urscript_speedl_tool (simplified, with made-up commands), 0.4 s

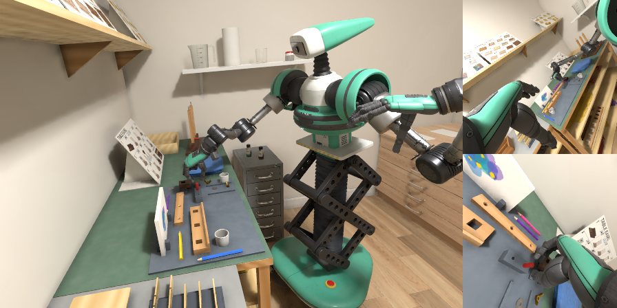R -180 461 1005, -3 96 29, -100 0 -9, 22, tips 15 28 125, 24 65 126, 7 65 125, -10 40 66, -22 39 60. L 334 205 627, -43 87 24, 76 49 -43, 96, tips 15 12 123, 21 -106 124, 4 -106 125, -13 -107 122, -28 -104 102. Base. Camera 1315, -3 34 94, 100 8 0

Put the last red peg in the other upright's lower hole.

right: speedl(in_tool([0.016, 0.002, 0.048, 0.00, 0.01, -0.04]), a=5)
right: rq_move(195)
right: set_thumb([0.000, 0.000, 0.000])
right: set_index([0.000, 0.000, 0.000])
right: set_middle([0.000, 0.000, 0.000])
right: set_ring([0.000, 0.000, 0.000])
right: set_little([0.000, 0.000, 0.000])
left: speedl(in_tool([0.000, 0.000, 0.000, 0.00, 0.00, 0.00]), a=5)
left: rq_move(0)
left: set_thumb([0.000, 0.000, 0.000])
left: set_index([0.000, 0.000, 0.000])
left: set_middle([0.000, 0.000, 0.000])
left: set_ring([0.000, 0.000, 0.000])
left: set_little([0.000, 0.000, 0.000])
set_base([0.000, 0.000, 0.000])
